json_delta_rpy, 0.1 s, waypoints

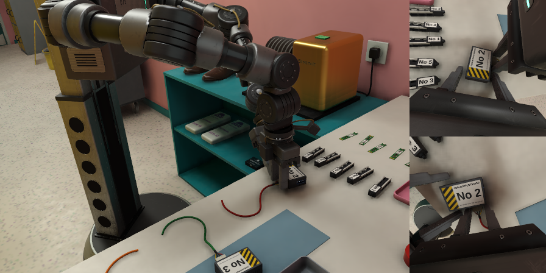R 613 -288 21, 2 1 -100, 60 -80 0, 31. L 619 -226 20, 42 -57 -71, -81 -59 0, 66. Camera 682 -1015 542, -29 83 -47, 95 29 -8

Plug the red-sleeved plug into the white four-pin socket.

{"right": {"position": {"x": -0.1, "y": -0.2, "z": 8.0}, "rotation": {"roll": -0.1, "pitch": 0.0, "yaw": -0.4}}, "left": {"position": {"x": -2.9, "y": 3.2, "z": 6.0}, "rotation": {"roll": 0.3, "pitch": -0.1, "yaw": 0.3}}}
